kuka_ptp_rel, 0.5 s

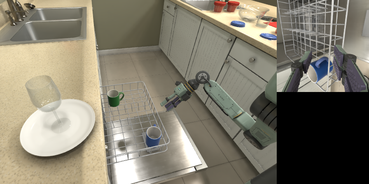R joints 81 35 -91 121 -102 88 36, 603 124 659, 0 72 -70, 2 -70 -72, 45. Torso joints 583. Camera 67 442 1288, 72 -20 -67, -24 -97 3

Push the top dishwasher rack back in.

PTP_REL {A1 1.53, A2 -3.04, A3 -6.22, A4 -5.41, A5 -4.26, A6 -4.11, A7 -4.13}
SET_torso({t1 0.8})
